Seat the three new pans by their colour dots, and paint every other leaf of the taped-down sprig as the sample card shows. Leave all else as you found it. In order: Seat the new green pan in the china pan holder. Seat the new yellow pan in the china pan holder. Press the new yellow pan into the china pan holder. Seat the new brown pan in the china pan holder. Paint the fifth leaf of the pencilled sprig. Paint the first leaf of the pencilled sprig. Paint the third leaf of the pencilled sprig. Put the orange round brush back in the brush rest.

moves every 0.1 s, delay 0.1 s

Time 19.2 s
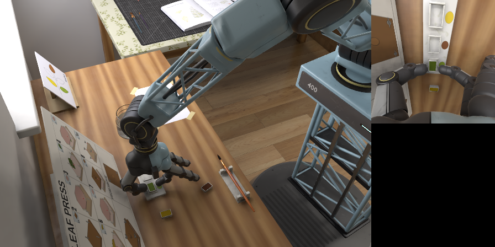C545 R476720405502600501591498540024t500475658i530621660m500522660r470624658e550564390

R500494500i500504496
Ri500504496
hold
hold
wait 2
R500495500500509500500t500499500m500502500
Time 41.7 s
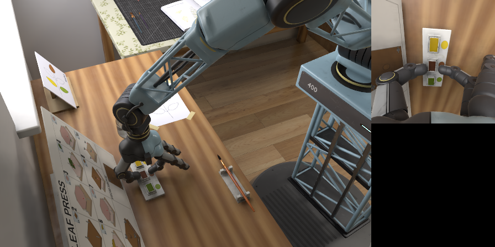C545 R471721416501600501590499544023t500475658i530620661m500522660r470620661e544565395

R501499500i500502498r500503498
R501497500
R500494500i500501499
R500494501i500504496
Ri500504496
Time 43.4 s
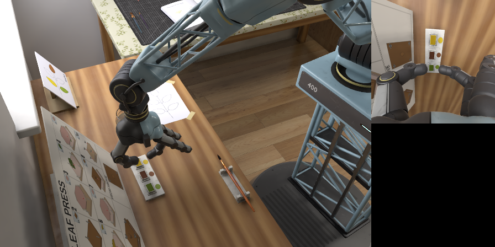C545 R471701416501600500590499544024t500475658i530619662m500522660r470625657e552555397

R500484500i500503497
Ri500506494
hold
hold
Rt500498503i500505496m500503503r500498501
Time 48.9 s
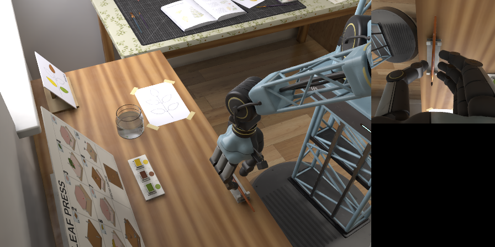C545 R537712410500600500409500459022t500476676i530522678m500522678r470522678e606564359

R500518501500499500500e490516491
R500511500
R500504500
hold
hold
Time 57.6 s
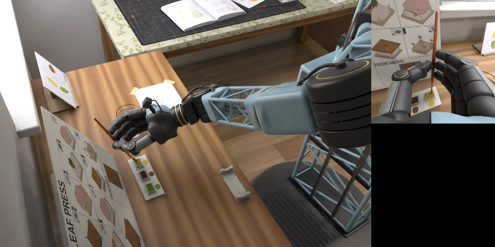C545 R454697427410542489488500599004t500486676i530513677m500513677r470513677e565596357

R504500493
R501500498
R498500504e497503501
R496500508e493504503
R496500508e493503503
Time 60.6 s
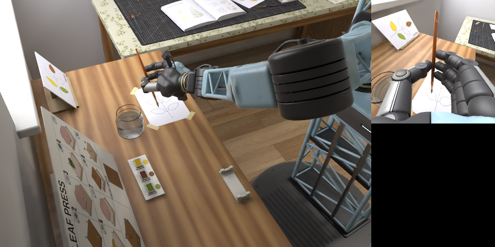C545 R471695494432543560567501574004t500486676i530513677m500513677r470513678e550593369

R501505499
R502509497
R501511498
R500510499
R499508501
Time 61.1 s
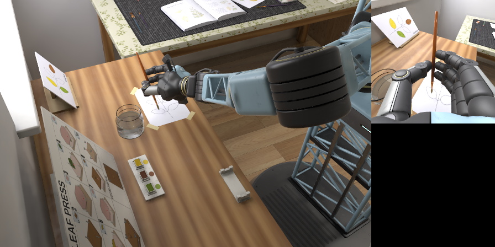C545 R471698494432542560567501574004t500486676i530513677m500513677r470513678e550596368

R498505502
hold
R499501501
hold
hold
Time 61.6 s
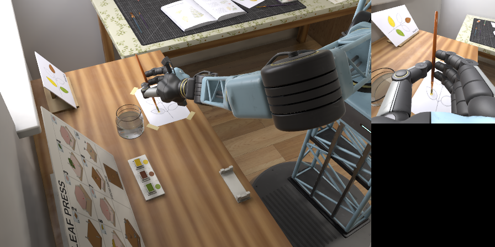C545 R470700494432542560567500574004t500486676i530513677m500513677r470513678e548599368

hold
R501500500
R504500500
R508500500
R510500501
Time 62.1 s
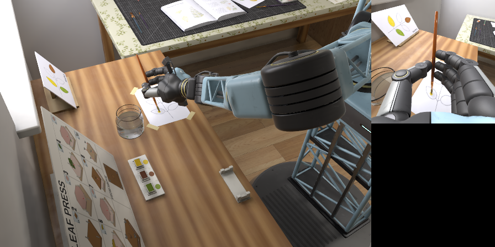C545 R471700494432542560567501574004t500486676i530513677m500513677r470513678e548598368

R509500501
R504501499
R498501496
R494500495
R493499496
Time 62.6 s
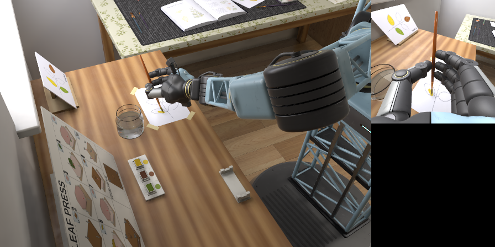C545 R473701493432542560567501574004t500486676i530513677m500513677r470513678e549598367

R493500497e503505495
R492500498e501506497
R492500499e499503499
R492500501e497501502
R492500502e496501503
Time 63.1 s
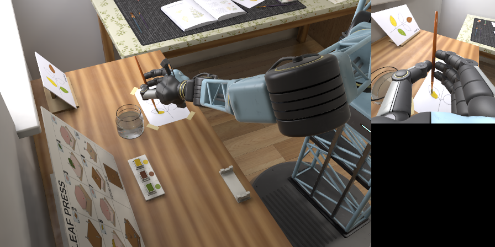C545 R469701492433543560567500574004t500486676i530513677m500513677r470513678e550600366

R492500502e496501503
R493499503e496500504
R493500504e495500504
R493500504e495500504
R494500503e495500504
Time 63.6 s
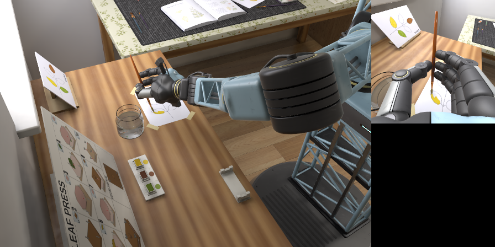C545 R465701494433543560567500574004t500486676i530513677m500513677r470513678e548600368

R500500502e498500502
R507500502e500499500
R511500502e501499500
R511499501e502498499
R510500501e502499499
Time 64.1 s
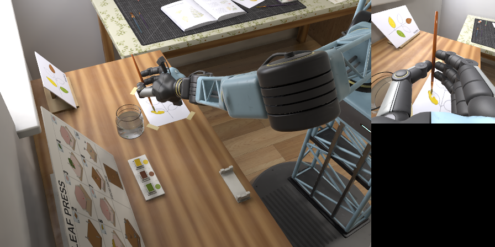C545 R468701495432542560567501574004t500486676i530513677m500513677r470513678e547599369

R510500500e502499499
R509500500
R509500500
R510500500
R509500500
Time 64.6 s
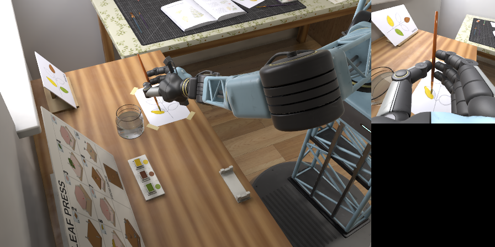C545 R473700495432542560567500574004t500486676i530513677m500513677r470513678e548599368

R504500502
R498500504
R494500505i500495498m500493497r500494498
R493500504
R493500503
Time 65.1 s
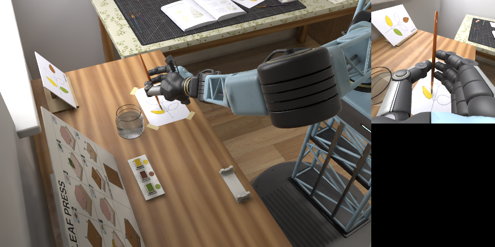C545 R473700496432542560567501574004t500486676i530513677m500513677r470513678e547598369

R492500502
R492500500
R492500499
R492500498
R492500497
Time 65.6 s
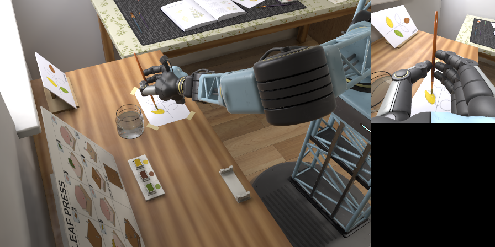C545 R468700497432542560567500574004t500486676i530513677m500513677r470513678e545598371

R493500496e503505496
R493500496
R493500496
R494499497
R501499498
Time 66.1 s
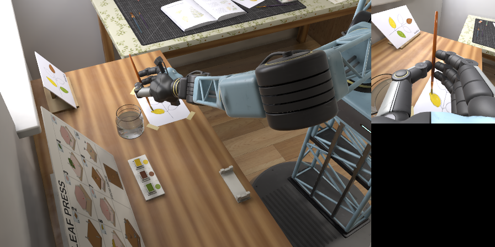C545 R465701495433543560567500574004t500486676i530513677m500513677r470513678e546600369

R507500498
R510500499
R508500500
R508500500
R508500500
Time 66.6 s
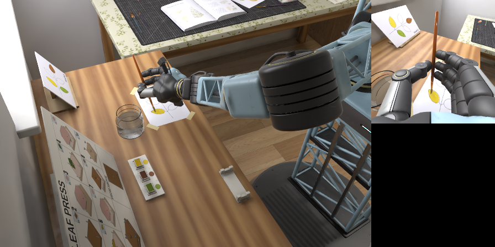C545 R468700494432542560567501574004t500486676i530513677m500513677r470513678e547599368

R506497499
R503494499
R500488501
R498482505e503486503
R495483509e499486507
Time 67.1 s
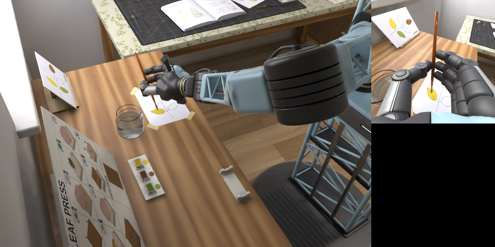C545 R470697494432542560567501574004t500486676i530513677m500513677r470513678e549596369

R494487511e495488510
R496493508e495493508
Re498498503
hold
hold
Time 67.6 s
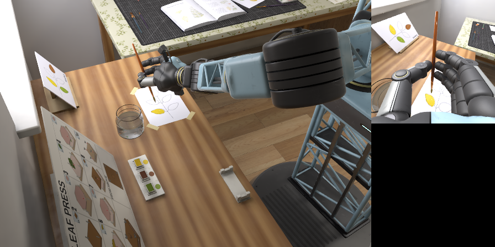C545 R468692497432543560567500574004t500486676i530513677m500513677r470513678e548591372

hold
R500482497501492501500
R498463492502484502500
R492454480503476504500e507455523
R483458465503470506500e505465521
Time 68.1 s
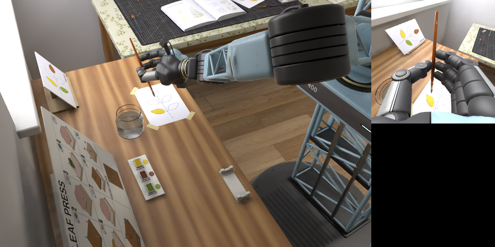C545 R467682495424540551555500583004t500486676i530513677m500513677r470513678e549582376

R475473450502468506500e500482514
R471487446501471506500e494498507
R473498450501476505500e490508503
R479502461500481504500e489511502
R489502478500488503500e491508503
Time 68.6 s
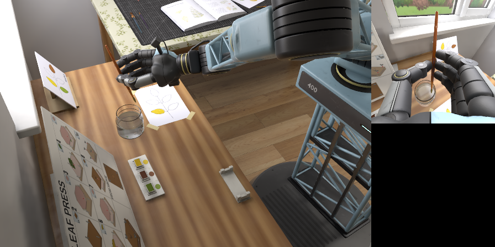C545 R454673470405531510511500599004t500486676i530513677m500513677r470513678e549574381

R496501492500495501500e495504502
hold
hold
hold
R499517498
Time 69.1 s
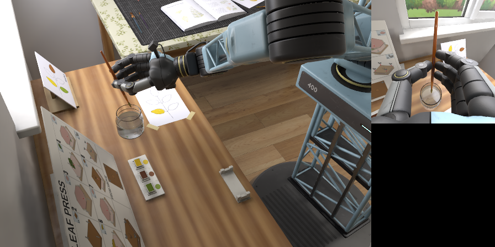C545 R452673466404529504504500600004t500486676i530513677m500513677r470513678e547576381

R498534497e483533495
R497546498e478546493
R499545500e479545495
R501530506
R501511509
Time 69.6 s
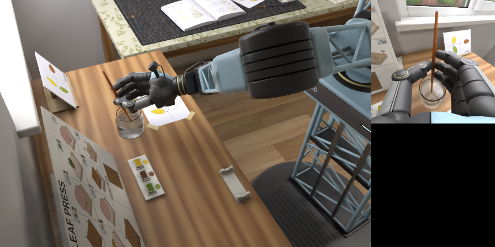C545 R452691465404529503504500600004t500486676i530513677m500513677r470513678e539592379

R501501502
R501499492
R500500486
R499499488e510498491
R500499498
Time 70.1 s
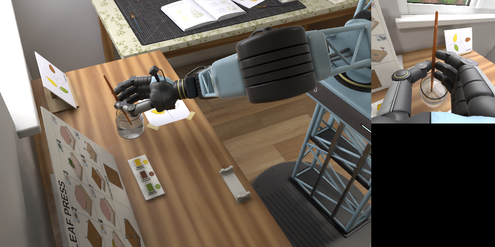C545 R452692463404529503504500600004t500486676i530513677m500513677r470513678e538594379

R500500508
R501500514
R501500513
R500500502
R499500492
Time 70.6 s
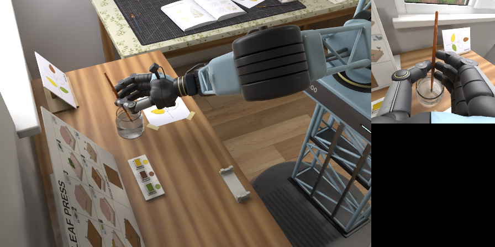C545 R452692467404529504504500600004t500486676i530513677m500513677r470513678e537595381

R499500486e510499489
R500499488
R500500497
R501500508
R501500514
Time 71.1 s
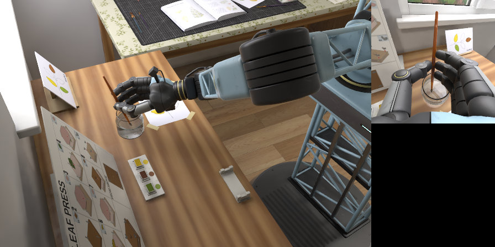C545 R452692463404529504504500600004t500486676i530513677m500513677r470513678e540594378

R501500513
R500500503
R499497493e506498495
R500484492e513486493
R500469496e517471498
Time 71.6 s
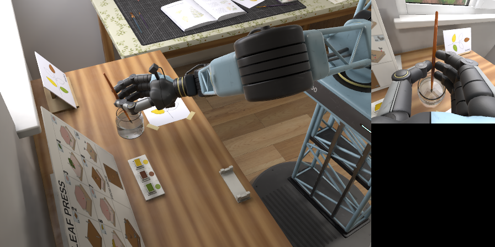C545 R452691465404529503503500600004t500486676i530513677m500513677r470513678e538594380

R500458500e520459504
R500456498e523456505
R503465487500499499500e528461500
R505478473500497497500e532469493
R508496457500496497500i500496499m500493498e534483483
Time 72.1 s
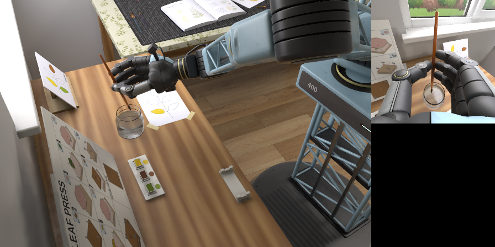C545 R453672461405531502502500600004t500486676i530513677m500513677r470513678e549576380

R511511447500497497500e535496475
R513519443500497497500e536503471
R513519442500497496500e537505472
R513519443500497496500e536504475
R513519443500497497500e536504477
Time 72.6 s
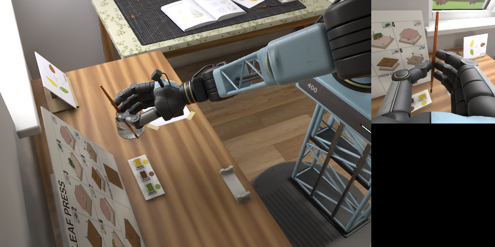C545 R459679433407537497496500600004t500486676i530514678m500513678r470513678e568572368

R513519443500496497500e535505479
R512519445500496496500e534506481
R510519456500497497500
R507519470500498498500
R503512486
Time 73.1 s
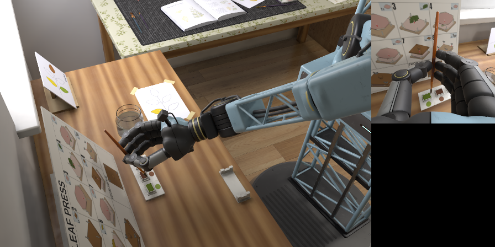C545 R466689406409542492491500600004t500486676i530514678m500513678r470513678e585576358

hold
hold
hold
hold
R499511500
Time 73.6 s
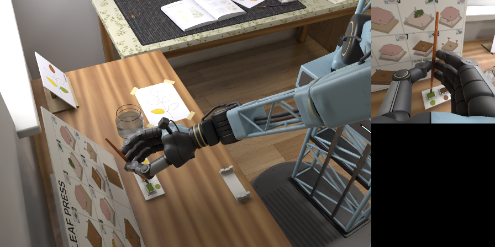C545 R466691404410542491490500600004t500486676i530514678m500513678r470513678e586578356

R498520501e491521492
R496517504e491518493
R497506506
R500500503
R502500496
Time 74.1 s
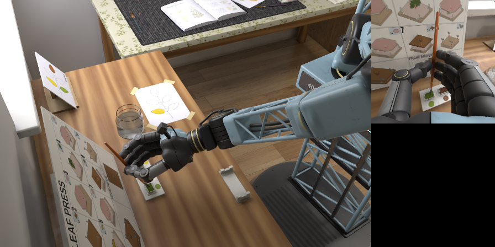C545 R465697406410542491490500600004t500486676i530514678m500513678r470513677e583584354

R504499491
R504499492
R501500499
R497500505
R495500509i500494498m500493497
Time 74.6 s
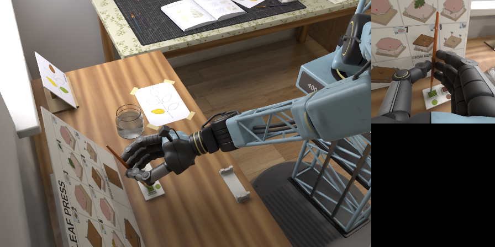C545 R466697403410542491490500600004t500486676i530514678m500513678r470513677e585583354

R496500508e493503501
R500500502
R503500495
R504500491
R503500492
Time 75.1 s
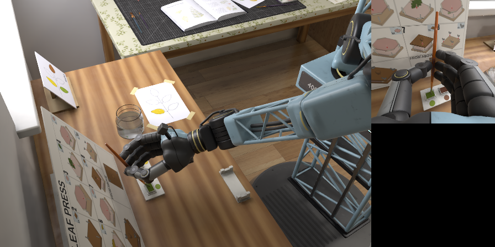C545 R466697404410542491490500600004t500486676i530513678m500513678r470513678e583583354

R500500499
R498497506
R499487510e498488507
R502477516500499500500e498478513
R506481533500497500500e483482517
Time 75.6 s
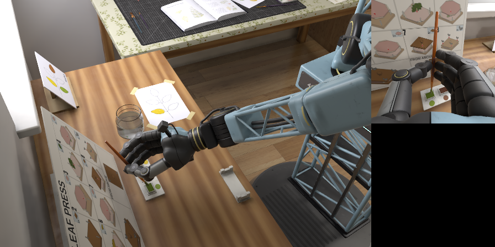C545 R466693405410542491490500600004t500486676i530513678m500513678r470513677e584581355

R508492552500497500500e463495520
R509501562500497500500e450506521
R511503563500497500500e446512523
R511503563500497500500e444517526
R511503563500497500500e442519530
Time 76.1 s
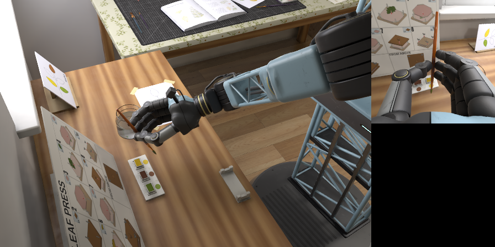C545 R470690433410542487485500599004t500486676i530513678m500513678r470513677e566579365

R510503562e442522535
R510503561499498500500e442524539
R509502559499497500500e444525544
R510503560500497500500e446526549
R510503560500497500500e449527552
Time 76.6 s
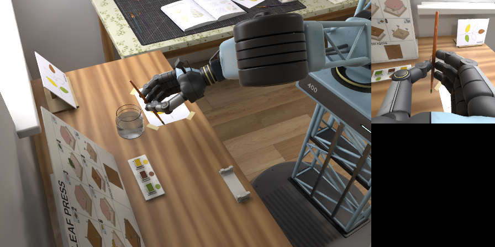C545 R475692465411542483481500598004t500486676i530513678m500513678r470513677e536590384

R510502559500497500500e453528556
R508505551e462523553
R507509539500498500500e471506554
R504507523e483495540
hold
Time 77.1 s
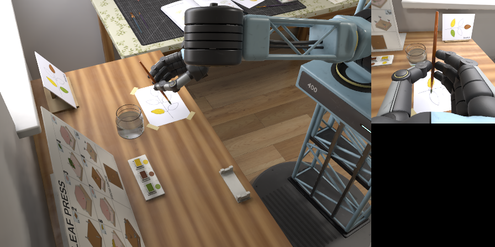C545 R479695491412542479477500597004t500486676i530513678m500513678r470513677e514601411

hold
R500500499
hold
hold
hold
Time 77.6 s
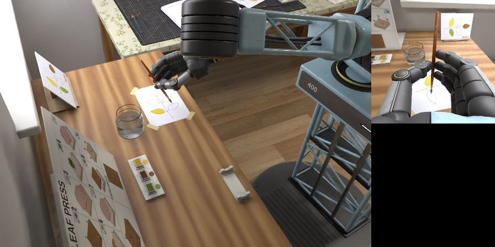C545 R480695492412542479477500597004t500486676i530513678m500513678r470513677e512600416

R501505502
R502511504
R501512503
R500510501
R499507500
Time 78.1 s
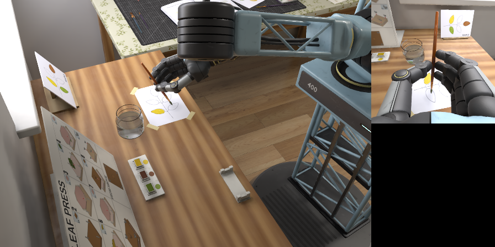C545 R480699493412542479477500597004t500486676i530513678m500513678r470513677e511603418

R498505500
R498503499
hold
hold
hold
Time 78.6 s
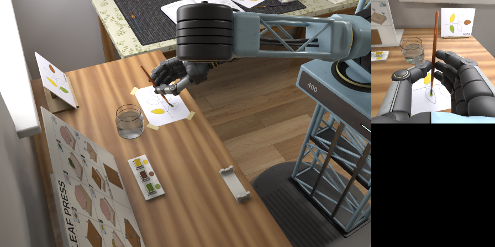C545 R479701493412542479477500597004t500486676i530513678m500513678r470513677e510604419

hold
R504499502e499504501
R507499505
R508499506e497499510
R507500506e497493515
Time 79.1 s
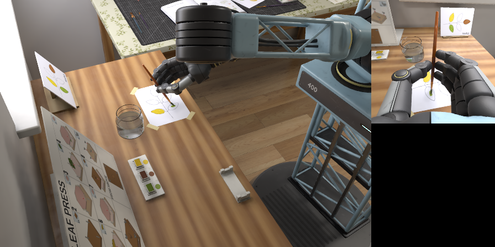C545 R481700495412542479477500597004t500486676i530513678m500513678r470513678e509605421

R507500506e497491518
R505500506e497491516
R500499503e500493510
R496500499e501495501
R493500497e502497496
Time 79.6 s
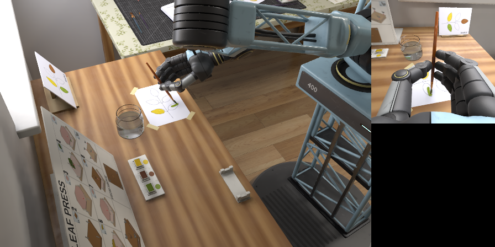C545 R483700497412542479477500597004t500486676i530513678m500513678r470513677e509601426

R493500497e502497495
R493500497e503498496
R493500496e503497494
R493500495e503497494
R494499495e503497494
